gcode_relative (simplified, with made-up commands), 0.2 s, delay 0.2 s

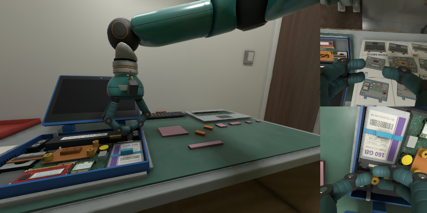R 477 -11 46, -1 0 -100, -26 97 1, 4, tips 0 -11 129, 12 7 129, -12 13 131. L 371 342 248, 0 1 -100, 1 100 1, 24, tips 0 22 129, 12 -20 131, -12 -20 130. Base. Camera 188 -24 164, 95 -25 -18, -25 -97 0

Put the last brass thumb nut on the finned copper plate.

T1 G91 G1 X-5.8 Y47.0 Z-0.3 A0.0 B0.0 C0.0 S0.0
T2 G91 G1 X0.0 Y0.0 Z0.0 A0.0 B0.0 C0.0 S24.3
